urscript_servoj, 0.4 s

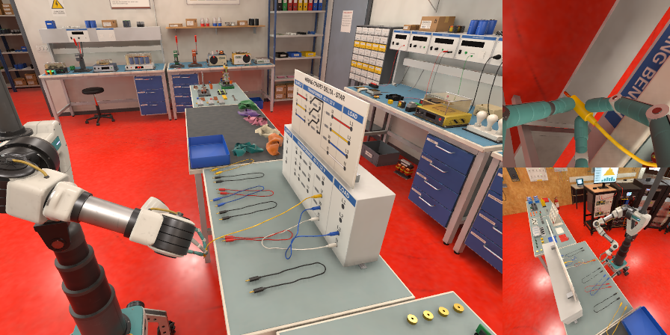R joints 69 18 -128 118 18 -87 126, 462 10 749, 58 -7 -81, 81 -2 58, 15, tips 0 -21 200, 10 -1 198, -11 -1 198. Torso joints 393. Base. Camera 415 -891 1619, 24 85 -48, 96 -27 -1
servoj([1.2113, 0.3157, -2.2266, 2.0538, 0.3143, -1.5250, 2.2074])
rq_move(233)
set_thumb([0.000, -0.021, 0.200])
set_index([0.010, -0.001, 0.198])
set_middle([-0.011, -0.001, 0.198])
set_torso([0.393])
set_base([0.000, 0.000, 0.0000])

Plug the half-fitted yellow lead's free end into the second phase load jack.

rq_move(236)
set_thumb([0.000, -0.021, 0.199])
set_index([-0.009, -0.002, 0.191])
set_middle([0.009, -0.001, 0.193])
